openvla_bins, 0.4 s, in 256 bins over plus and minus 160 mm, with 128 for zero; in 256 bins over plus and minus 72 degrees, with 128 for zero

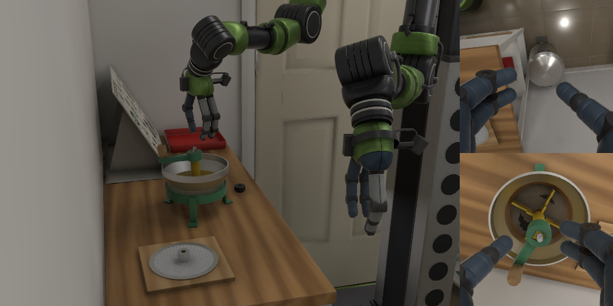R -73 -57 1234, 1 94 34, 57 27 -77, 47, tips 0 -33 146, 12 31 147, -12 32 147. L 211 98 793, 1 94 34, 3 34 -94, 39, tips 0 29 146, 12 -28 147, -12 -27 147. Base. Camera 569, -1 -94 -34

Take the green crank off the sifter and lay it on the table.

124 131 126 128 129 129 97 128 128 128 128 128 128 128 128 128 128 128 128 128 128 128 81 128 128 128 128 128 128 128 128 128 128 128 128
